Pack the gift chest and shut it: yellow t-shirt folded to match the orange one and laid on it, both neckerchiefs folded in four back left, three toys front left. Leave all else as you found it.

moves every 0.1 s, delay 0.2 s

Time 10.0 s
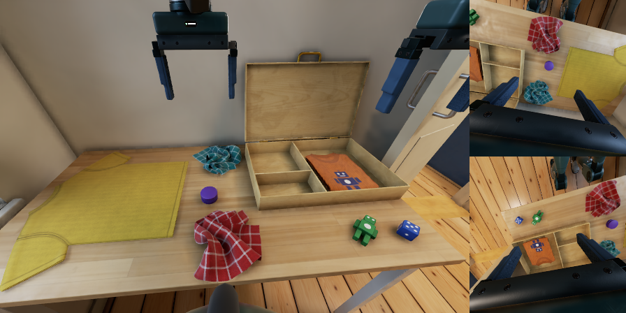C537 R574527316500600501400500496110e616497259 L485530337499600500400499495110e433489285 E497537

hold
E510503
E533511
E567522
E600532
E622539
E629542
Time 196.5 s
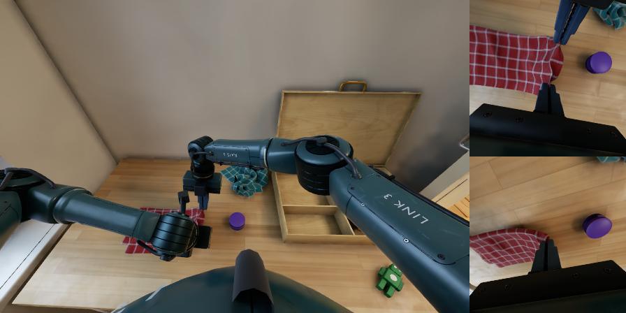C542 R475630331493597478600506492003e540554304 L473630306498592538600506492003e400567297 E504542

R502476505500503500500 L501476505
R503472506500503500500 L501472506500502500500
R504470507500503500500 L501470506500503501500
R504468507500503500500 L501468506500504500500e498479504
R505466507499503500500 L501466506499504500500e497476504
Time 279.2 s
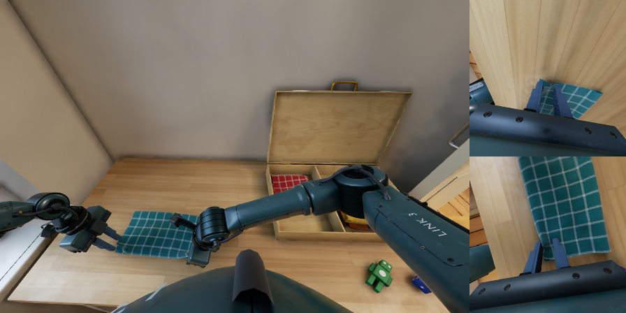C542 R470643301464593509512495599021e562570302 L409643306531595498507500600022e368546252 E504542

R503493495500501500500 L498492495
R504490500498505499500 L499490497502503502500
R504488504496509498500 L500488499504507503500
R504485509495511497500 L502484500505509503500
R504482513495512497503 L502481500505509504503
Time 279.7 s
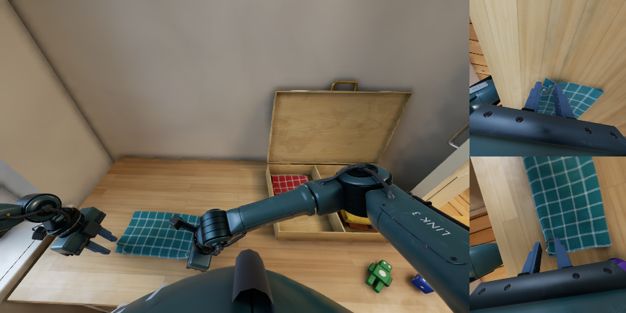C542 R472640298464593509515496599025e564569302 L408640303530595498509499600026e367544247 E504542

R505480516496512497500 L502480500506509504500
R506480517496511497500 L501480500506509504500
R505481516495511497500e501493502 L502481501505509503500e500499487
R504484515495512497500e499487504 L502483501505509503500
R503489511496512497500e497490503 L502488501505509503500
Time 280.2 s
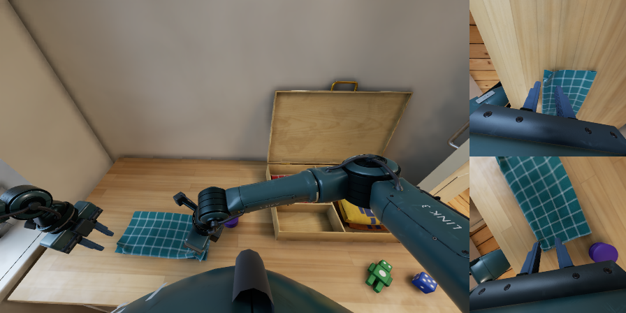C542 R474630305471595508535503594028e564565304 L408630303523597504526490596029e367541241 E504542

R502492507496511497500e496494502 L501493499505508503500
R501496503 L500496500503505502500
hold
hold
hold
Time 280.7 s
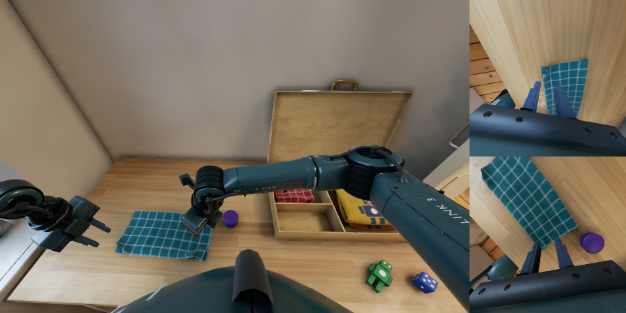C542 R476624310477597506552508585028e563561305 L409624303519598509540484590029e367541237 E504542

R500500501498507499500 L503500500502505502500
R500501503495513497503 L506500500504510503503
R500502505494516496500 L511500500505512503500
R500502506494516496500 L515501500505512503500
R500503507494516496500 L519501500504512504500
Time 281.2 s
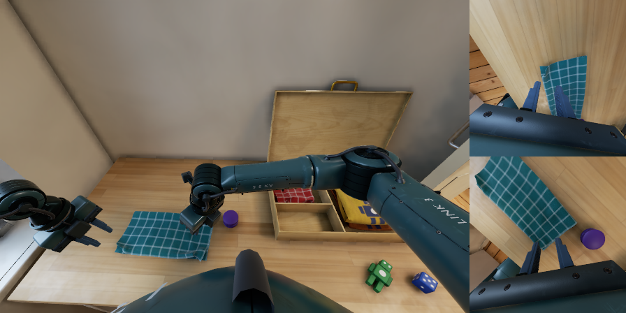C542 R476625311480598504562510578031e562561305 L411624303517598511548482586032e367541237 E504542

R501503509493516496500 L522502500504512504500
R500503511493516497500 L526502501505512504500
R500504512494515497500 L528502500505512503500
R501505512494515496500 L529502500504513503500
R501505512494515496500 L529502500504512504500
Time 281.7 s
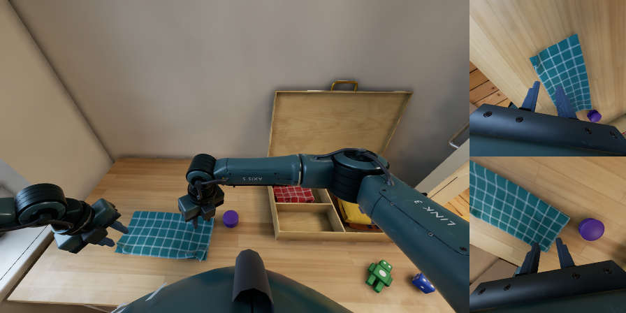C542 R476626316486599497583513554031e558562305 L422625303513598516567479571032e367542243 E504542

R500505512494516496500 L529502500505512504500
R500505512494516497500 L529502499505512504500
R500505511494515497500 L528503499504512503500
R501505511494515496503 L527503499504512503503
R500505509494516496500 L525504499504512504500
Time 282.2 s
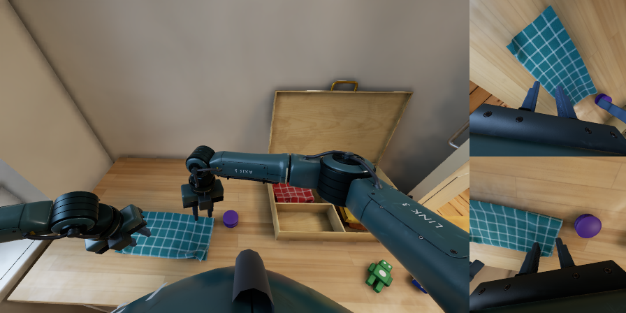C542 R477629322491599488595512527031e552564304 L438626303511597522583479552032e369547256 E504542

R501505508494516496500 L525505499503511505500e515510534
R500505506494515496500 L527506499502510506500e519513538
R500505505495514497500 L528507499502510506500e523514539
R500505503497509498500 L529509498502510506500e526518537
R501505502 L529509498502510506500e528518535
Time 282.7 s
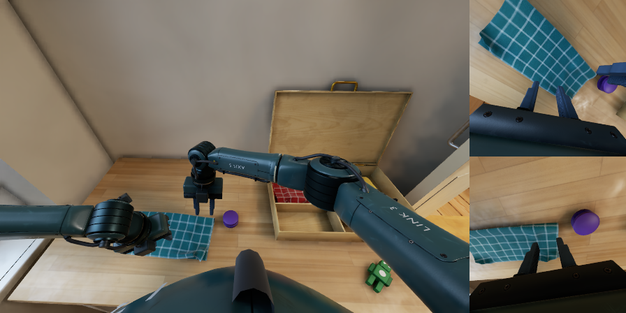C542 R477632326493598479600506498034e546565302 L452629302507597525593484533035e376553273 E504542

R502506501 L530510498502510505500e531517533
R502507501 L528510499502510505500
R503507501 L526509498502510506500
R503507501 L524508498502511506500
R503506501 L521508498502511505500
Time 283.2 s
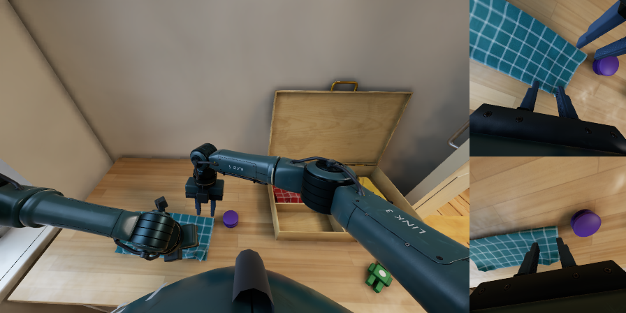C542 R477635327493597478600505493034e545567302 L467634302502596528599493515035e391562291 E504542

R502505501 L517507499503510505500
R502503500 L512504500503510505500
R501502500 L507503500502509505500
L503501500501506503500
hold
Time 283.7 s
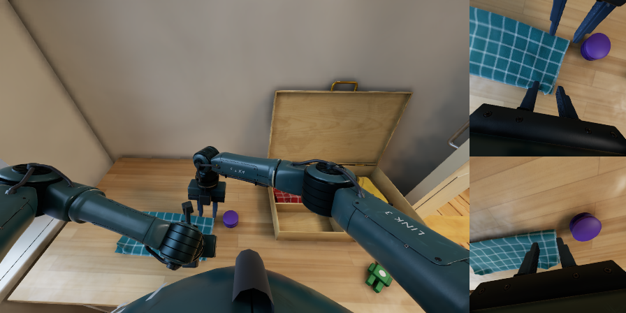C542 R479637327493597478600505493034e545568301 L476637301498595532600503496035e405568300 E504542

R500500500 L500500500
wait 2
R501503499 L501503500
R501506498 L501506499
R501510498 L502510499
R501513497 L502513498e506505501
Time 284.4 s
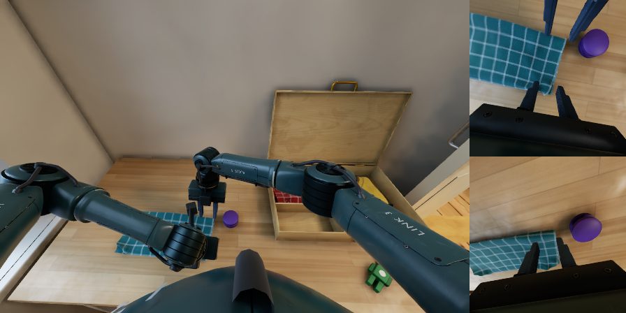C542 R479638327493597478600505493034e545569301 L477638301498594533600505493035e407568301 E504542

R501514497 L501513498
R501512498 L501511500
R501509499 L501510500
R500508500 L501508500
R500506500 L500506500
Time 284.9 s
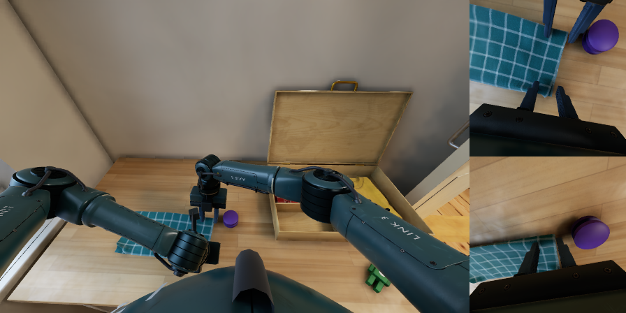C542 R479644326493597478600505493034e545572300 L478644300498594533600505493035e409571301 E504542

R500505500 L499505500
R500504500 L500504500
R500503500 L500503500
hold
hold
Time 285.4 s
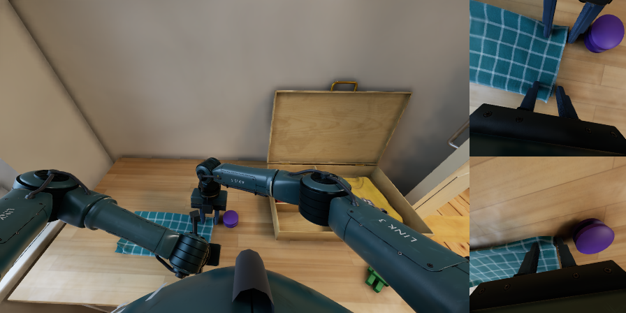C542 R480647326493597478600505493035e544573300 L478647301498594533600505493034e409572301 E504542

hold
R499503500500500500495 L499503500500500501497
R498503500500500501491 L498503500500500501493
R495503500 L497503500
R496503500500500501495 L494503500499500501495
R495503500 L494503501
R495503500500500501496 L495503501499500501496
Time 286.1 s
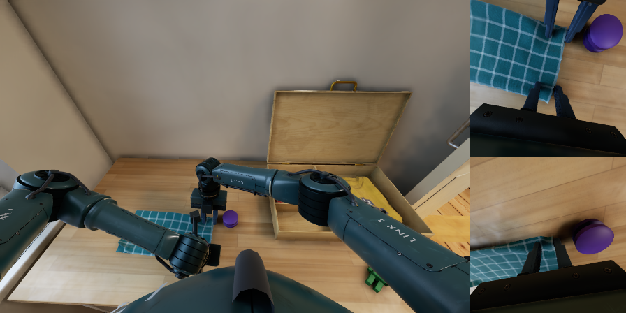C542 R479647326494597478600505493026e543573299 L478647300498594533600504492028e409572301 E504542

L495503501
R497503500500500500496 L496503500500500500495
R496503500 L496503500
R497503500499500500496 L497503500500500500496
R498503499 L496503500
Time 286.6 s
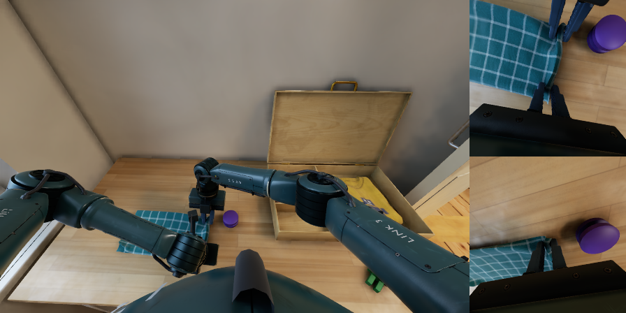C542 R478647327493597478600505493014e542573299 L476647301498594533600505492014e408571300 E504542

R498503499500500500495 L496503500499500500495
R497503500500500500495 L495503500499500500495
R498503500
L497503500
hold
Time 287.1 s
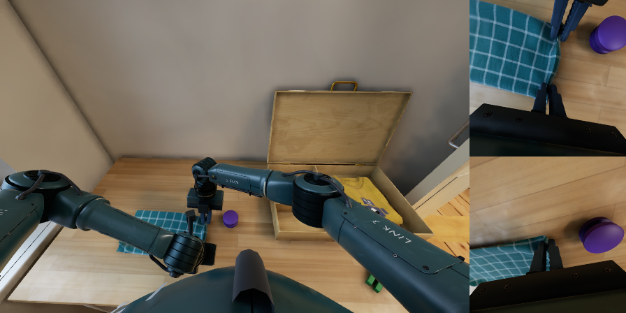C542 R476647327493597478600505493007e540573299 L475646301498594533600505492007e406571299 E504542

L498503500500499501500
R499502500
R499500500 L498500501
R499496501 L498496501
R499489502 L498490503
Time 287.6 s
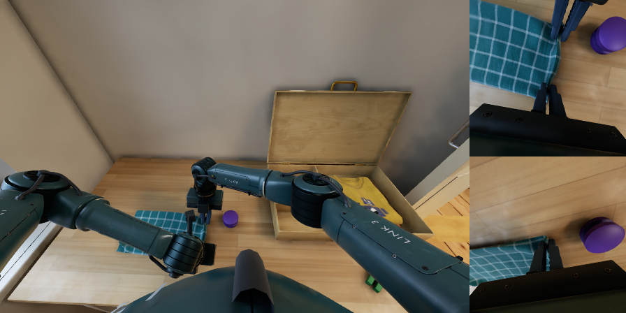C542 R476647327493597478600505493007e540573298 L475646301498594533600505493007e406571299 E504542

R499483503 L499484504
R498480504 L498480504e496486503
R498480505 L498479504e496486503
R498480504 L499480504e496487503
R499482503 L499483504
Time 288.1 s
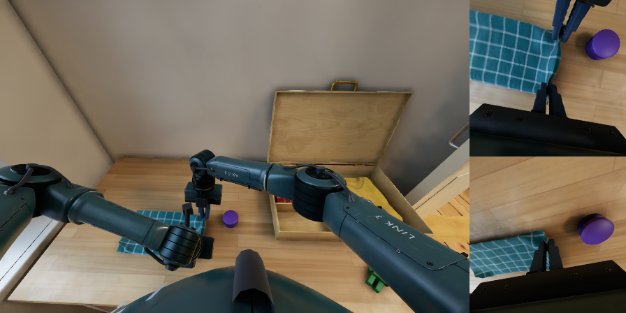C542 R475640328493597478600505492007e540570300 L473639302497594533600505493007e405567300 E504542

R500486503 L499487503
R500491502 L499491502
R499496501
hold
R500500500 L500500500
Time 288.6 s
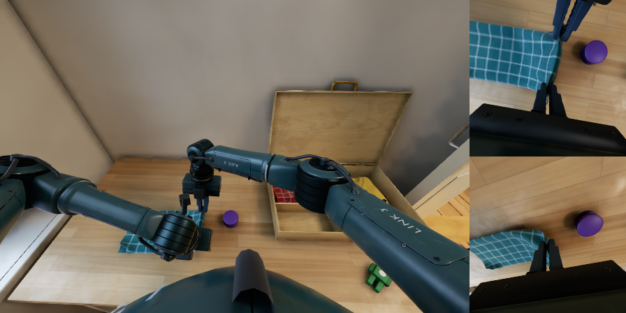C542 R475632329493597478600505492007e541565301 L473632304497594533600505493007e403562300 E504542

hold
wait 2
R501503502 L500503501
R501506503 L501506502
R501510504 L501510504
R501513506 L502513506
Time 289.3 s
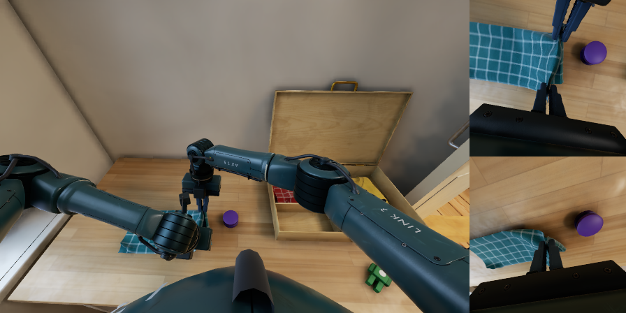C542 R475632330493597478600505493007e541565301 L473632304497594533600505493007e403562300 E504542

R502516507 L502516508
R502517507 L503517508
R502517508 L502517508
R502515507 L503515506
R502511505 L503511504e505503502
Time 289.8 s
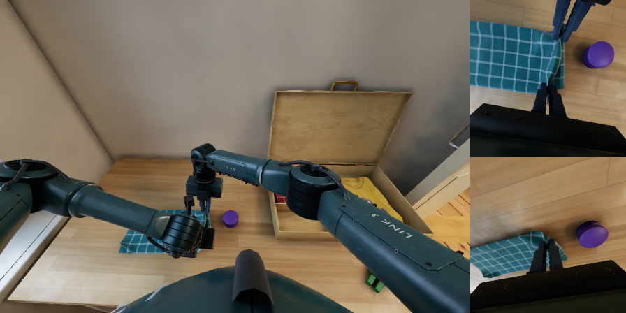C542 R476639333493597478600505493007e536568299 L474639307497594533600506493007e405566300 E504542

R501507504 L503507504500500500503e504500503
R500504502 L503503503
L503501501500500500510
L503499499
L503498499500500500510
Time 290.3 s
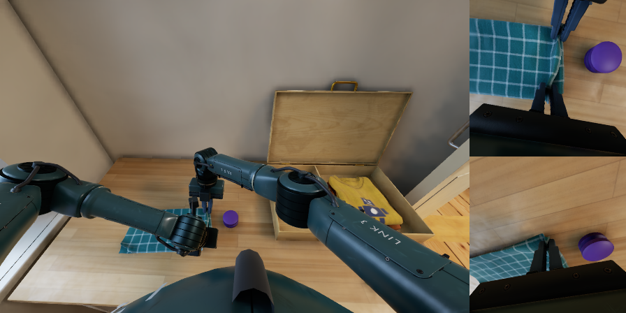C542 R477645335493597478600505493007e531570297 L476645310497594533600506493011e407567301 E504542

L503498500
L503497500500500500503
L503496500501500499500
L503494500503500499500
L502494501504500499500
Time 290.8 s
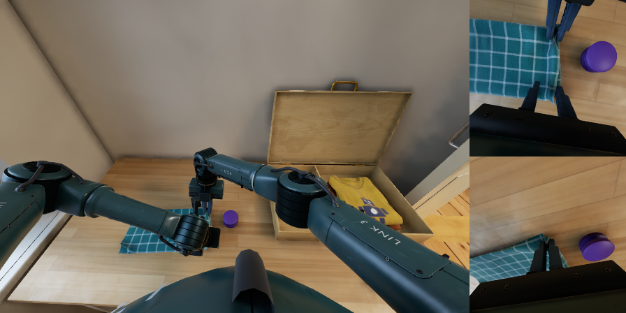C542 R477645335493597478600505493007e532570297 L477644309497594533600506493032e408568302 E504542

L501495501503501499500
L500498501502500500500
L500499501501500500503
hold
L500500500
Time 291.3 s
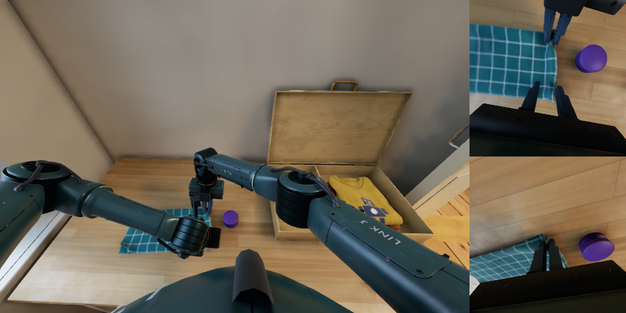C542 R477645335493597478600505493007e532570297 L478641310499593537600504493032e408567302 E504542

hold
hold
hold
hold
L501501500500496501500
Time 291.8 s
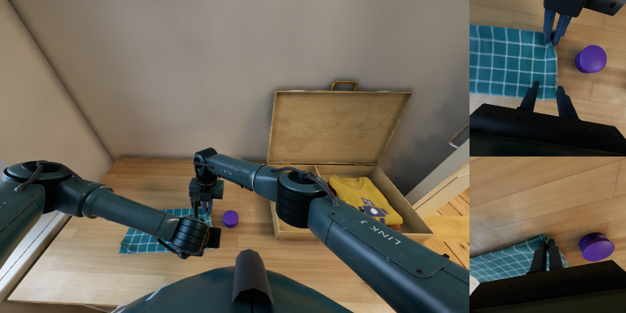C542 R477645335493597478600505492007e532570297 L478641310499593538600504493035e408567302 E504542

L502502500500492501500
L504503500500491501500
L505503501500491501500
L505504501500491501500
L504505500500491501500
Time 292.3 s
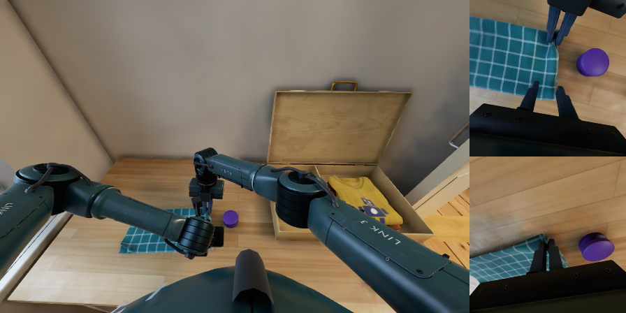C542 R477645335493597478600505493007e532570297 L479642310494593537600506503035e411570302 E504542

L502506500500494501500
L500506500
L499507501
L500507500
L500506500
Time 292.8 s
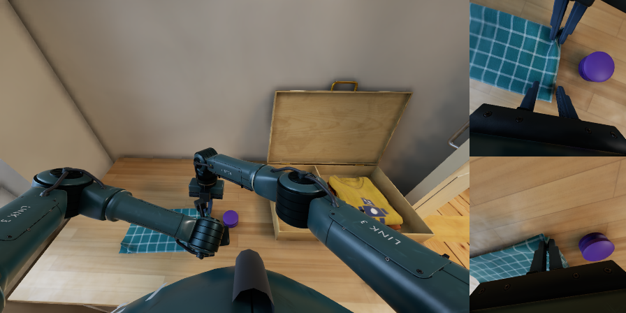C542 R477645335493597478600505493007e532570297 L480645310488593536599507514035e415573303 E504542

L500504500
L500504500
L500504500500500500500
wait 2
L499504500499500501497e502498502
L499504500499500501493
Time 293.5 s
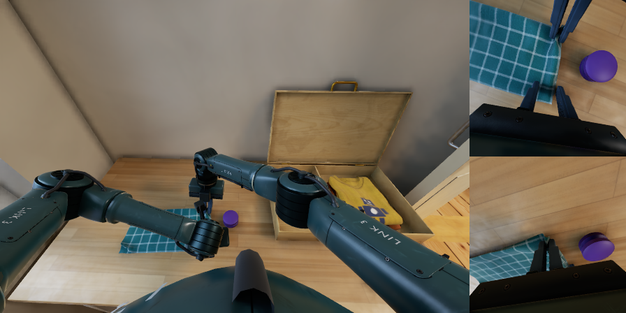C542 R477645335493597478600505493007e532570297 L481646310489592537599506513034e415574302 E504542

L497503499
L495503499500500502495
hold
L495503500499500503496
hold
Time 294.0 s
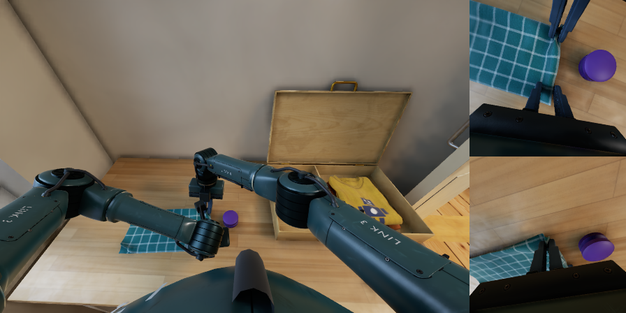C542 R477645335493597478600505493007e531570297 L481647310490592537599506513023e416574303 E504542

L495503500499499503500
hold
hold
L496502500500500501506
L496501500500500501512
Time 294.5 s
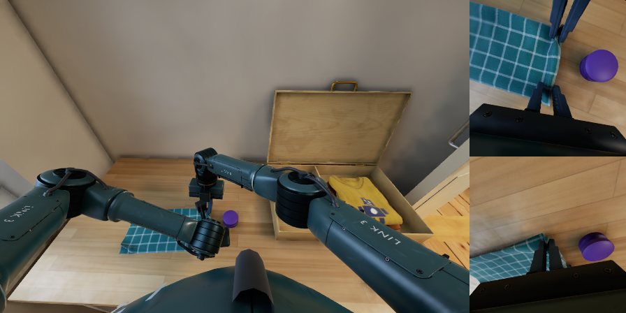C542 R477645335493597478600505493007e531570297 L480646310488592536599508513020e416574303 E504542

L497501500500500500500
L500501501500500498500
L499503500500500497500
L500504500500500497500
L499504500500500498500
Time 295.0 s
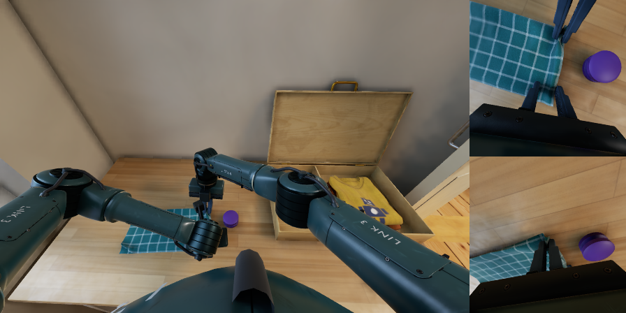C542 R477645335493597478600505493007e531570297 L479646310488592536599507513032e415573303 E504542

L499504500500500499496
L498504500
L497504500500500501494
L497504500
L498504499
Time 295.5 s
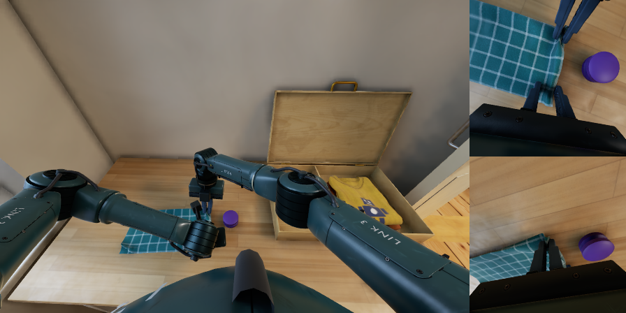C542 R477645335493597478600505493007e531570297 L479647310492593537599503513028e413573302 E504542

L497504499
hold
hold
hold
L497504500499500501497
L496504499499500501492
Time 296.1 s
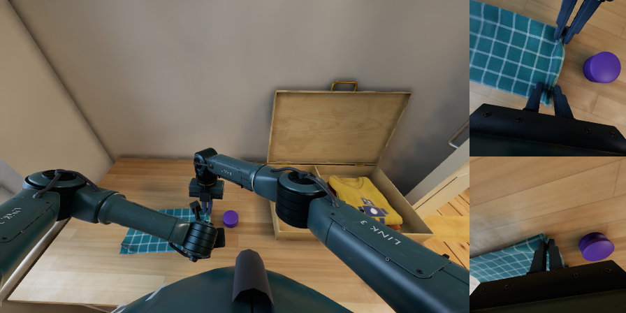C542 R477645335493597478600505493007e531570297 L478647310491592537599504513023e412573302 E504542

L497504499499500501500
L497504499499500501497
L496504499
L496504499499499501495
L496504499
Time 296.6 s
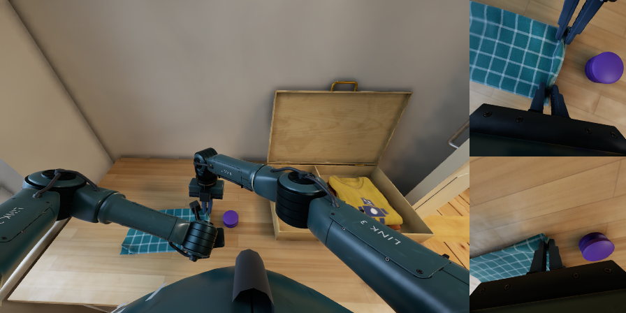C542 R477645335493597478600505493007e531570297 L478647310490592537599506513013e412573302 E504542

L496504499499500502500
L495504499
hold
L496504499
hold
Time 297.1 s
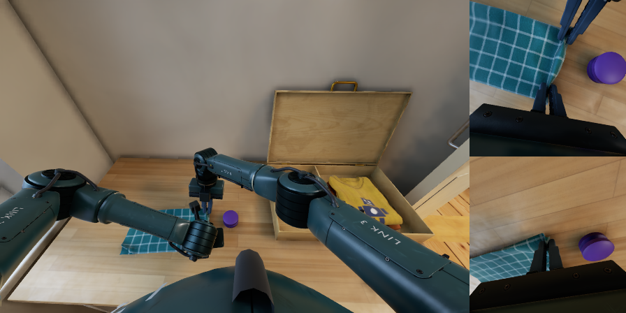C542 R477645335493597478600505493007e531570297 L477647310488592536599507513008e412573302 E504542

hold
L497504500
R500498500 L497501500
R499496500 L497497500
R499492501 L497491500500500500495
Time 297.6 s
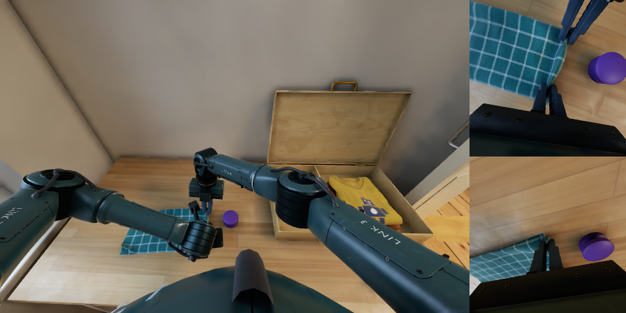C542 R477645335493597478600505493007e531570297 L476647310488592536599507513008e412573302 E504542

R498489500 L498486500
R498488500 L499484500
R498489500 L499484500
R499491500 L499487500
R499494500 L500491500
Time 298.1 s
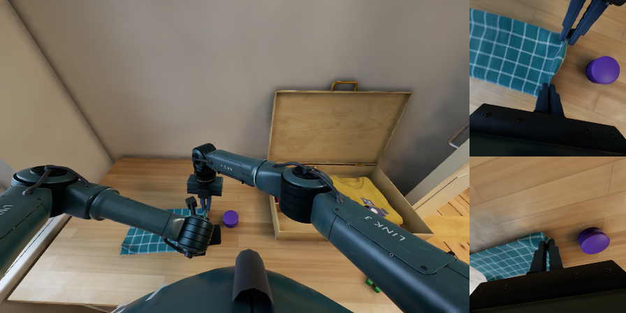C542 R476640335493597478600505493007e533568298 L475641310488592536599508513003e410570302 E504542

R500497500 L500496500e501495503
hold
hold
hold
R500498500 L500498500
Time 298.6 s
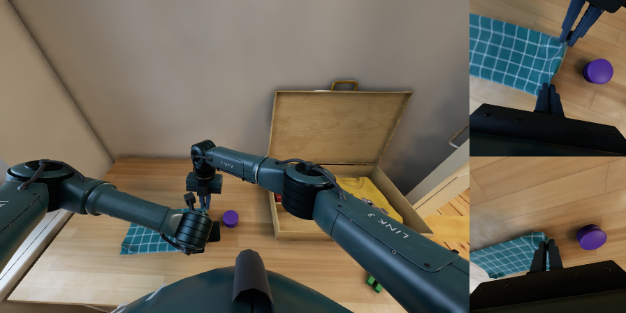C542 R476637335493597478600505492007e534566299 L475637310488592536599508513003e410568303 E504542

R500495501 L500495500
R501490501500501500500 L500490501500501500500
R501486501500502500500 L500486502
R502482502500502500500 L500482502500502500500
R502478503500502500500 L500478502500502500500
R502475503500502500500 L500475503500502500500
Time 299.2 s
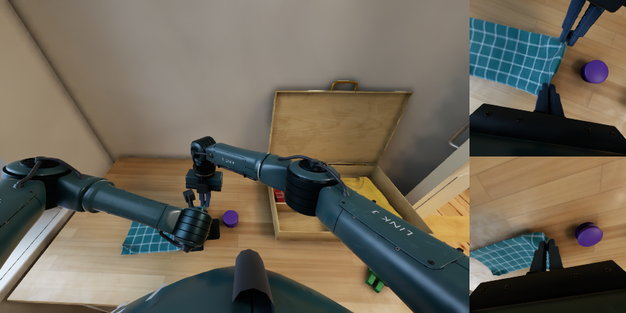C542 R476633336493597478599505491007e536565300 L475633310488592536599508512003e409566303 E504542

R502472503500503500500 L499472503500503500500
R503470504500503500500 L500469503500503500500
R502468504500503500500 L500468504500503500500e497479503
R503467504500504500500 L500467504500504501500
R503466504500504500500 L500466504500504500500
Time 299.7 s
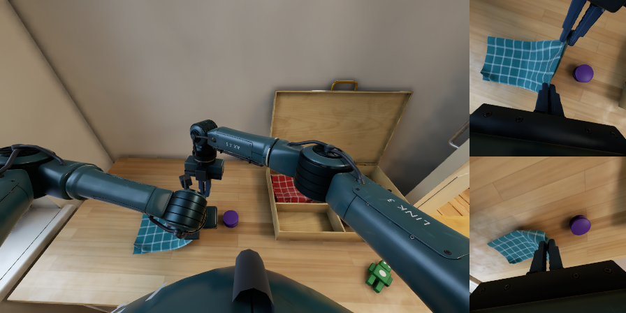C542 R477620337492597479599505487007e541558303 L475619311490592537599507508003e406559304 E504542

R503465504500504500500 L500465504500504500500
R503465504500504500500 L499465504500504500500
R504466504499505500500 L499466504499504500500
R504468503499505500500 L500468503499505500500
R504469503500505500500 L500469503500505500500
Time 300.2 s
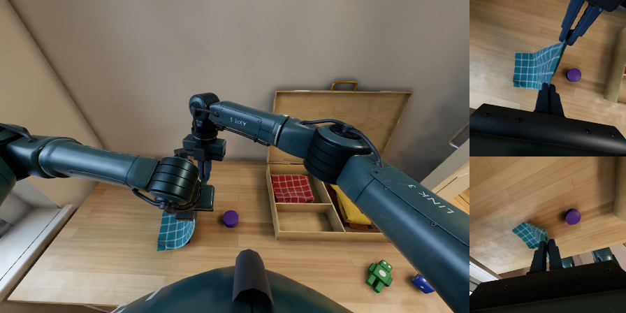C542 R479601339490597479598505479007e544549306 L474601314493592538600508500003e404548304 E504542

R504471503500504500500e503490501 L500471503500505500500e497481498
R505472503500505500500e505488501 L501471503500505500500
R506472502500506500500 L501471503500506500500
R508470501500507500500 L502470503500506500500
R509469501500507500500 L503469503500507500500
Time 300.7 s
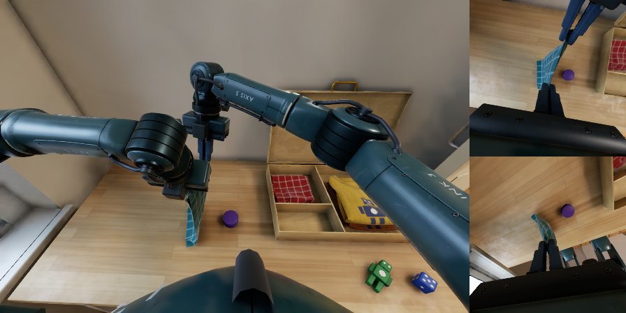C542 R481585341488597480595505471007e546542306 L474585315496592538599508491003e402538303 E504542

R511469501500508500500 L504469503500508500500
R513470500500509499500 L505470503500509500500
R514472500500509500500 L506472503500509500500
R515476500500509500500 L507475503500510500500
R515480500500510500500 L508480504500510500500
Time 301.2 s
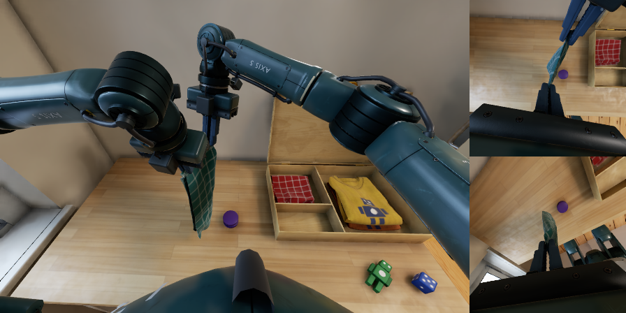C542 R486569341486597482590505457007e552534307 L476569317501592538597508478003e401531302 E504542

R516485500500510500500e518489499 L508485504500510500500
R519489501500511500500e522488498 L510489505500511500500
R521493500500511500500e524492498 L512492506500512500500
R525494500500512500500 L516493506500512500500
R528494500499513500500 L518494507500513499500
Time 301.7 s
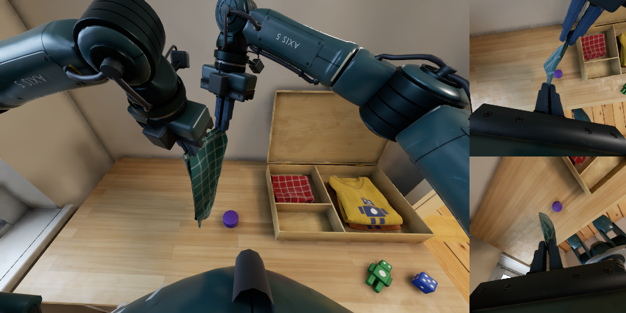C542 R494559341482597485581506442007e562528306 L480559319508592537591508460003e403527303 E504542

R531494500499514500500 L521495508500514500500
R533495500500514499500 L524496509500514500500
R535496500500514499500 L526496509500514500500
R535497500500514500500 L527497509500515500500e517498508
R535497499500514500500 L527497510500515499500
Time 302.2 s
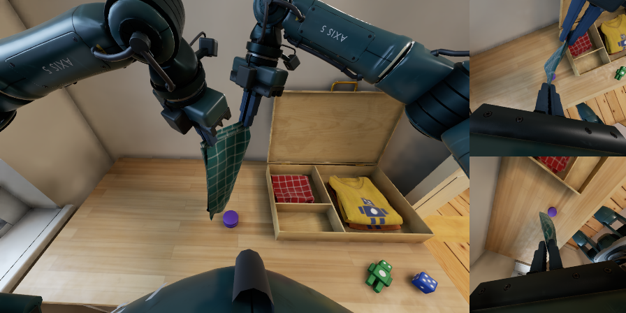C542 R509556340479597489564505424007e578527304 L490556323517593534579508439003e409527306 E504542

R535498499500514500500 L527498510500514499500
R533498499500513500500 L526499510501513500500
R532499500500513499500 L526499509501512500500
R531500500499512499500 L525500509500512500500
R531501500499512499500 L525501510500512500500
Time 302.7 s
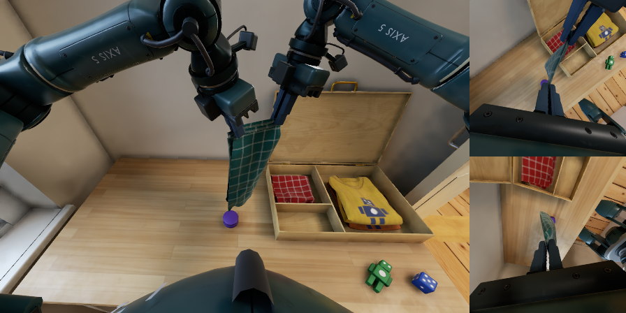C542 R528555340477597495543506410006e594528297 L505555328525593528561508421003e420527310 E504542

R532503499499512500500 L527502511500513500500
R533504499500513500500 L529503511499513499500
R533504500499513499500 L530504511499513499500
R534504500499513499500 L531505511499512500500
R533505500499512499500 L531505512499512500500
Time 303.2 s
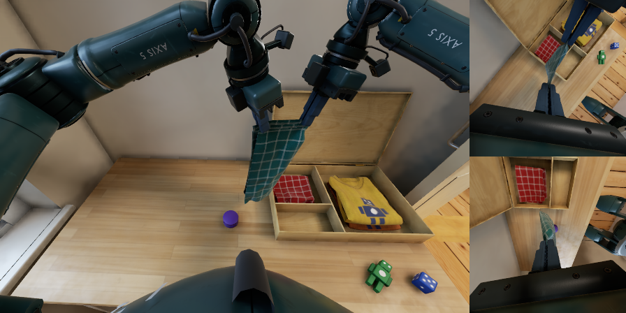C542 R544555340476597500521505402002e606529290 L519555333531593521541507409003e431528314 E504542

R533506499499512500500 L531506512499512500500
R531506500498511500500 L529506511500512500500
R529505500498511499500 L528506510500511500500
R527505500499510499500 L526505510499510500500
R524504500499509500500 L523505509499509500500
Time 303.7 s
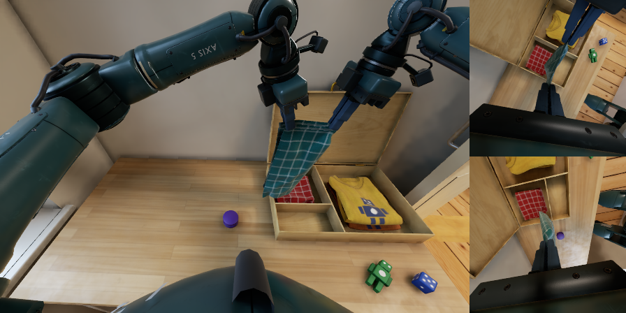C542 R561558339477597503499502400002e616532281 L536558339535593511519505402003e447530315 E504542

R520504500499508500500 L519504508499507500500
R516503500499506499500 L515504507500505500500
R512503500499504499500 L511503505500504500500
R508502500499503500500 L506502503
L502500502500501500500
